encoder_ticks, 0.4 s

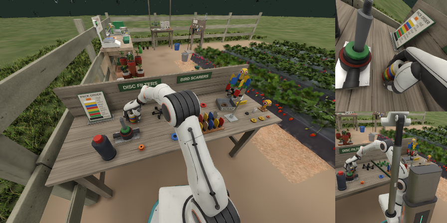R joints -23 38 81 31 52 -92, 647 387 22, -2 3 -100, 28 96 3, 45, tips 21 31 176, 34 97 178, 9 98 178, -14 57 86, -30 57 78. Torso joints 378. Base. Camera 25 153 670, 73 -4 -68, -6 -100 0
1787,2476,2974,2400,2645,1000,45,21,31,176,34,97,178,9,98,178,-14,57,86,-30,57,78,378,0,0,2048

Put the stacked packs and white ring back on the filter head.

1787,2469,2973,2394,2652,1004,30,24,60,169,32,81,174,8,84,172,-15,59,81,-30,59,74,378,0,0,2048
